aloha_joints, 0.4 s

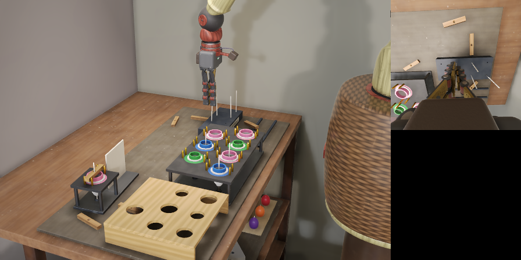R joints 22 37 35 71 0 36 -23, 628 -245 117, 0 0 -100, 1 -100 0, 1. Torso joints 419. Base. Camera 89 1158 687, 36 -84 -41, -92 -39 0
[0.391, 0.654, 0.611, 1.240, 0.001, 0.635, -0.397, 0.01, 0.419, 0.000, 0.000, 0.000]

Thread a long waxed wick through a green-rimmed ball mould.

[0.391, 0.616, 0.604, 1.261, 0.010, 0.661, -0.403, 0.00, 0.419, 0.000, 0.000, 0.000]
